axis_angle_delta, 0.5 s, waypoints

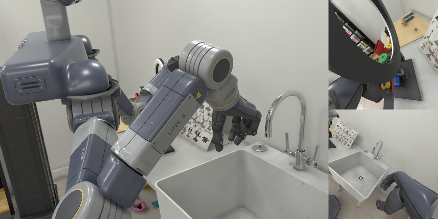R 348 -330 494, -7 16 -98, 91 42 0, 35, tips 15 22 124, 23 71 126, 7 72 126, -10 41 66, -21 39 60. L 413 588 245, -3 -3 -100, 55 -84 1, 22, tips 16 -28 125, 24 -64 125, 6 -65 125, -10 -43 56, -22 -42 51. Base. Camera 61 -929 828, 23 91 -36, 96 -27 -8

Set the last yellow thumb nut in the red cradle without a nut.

right position: 0.0 0.0 0.0; gripper: 3.5; thumb: 0.0 0.0 0.0; index: 0.0 0.0 0.0; middle: 0.0 0.0 0.0; ring: 0.0 0.0 -0.1; little: 0.0 0.0 0.0
left position: -0.1 -0.1 -0.2; rotation: 0.01 0.00 -1.00 47.5; gripper: 0.6; thumb: -0.1 -1.5 -0.5; index: -0.1 0.7 -0.2; middle: 0.0 0.7 -0.3; ring: 0.0 0.0 0.0; little: 0.1 0.1 0.1
base: 0.0 0.0 0.0
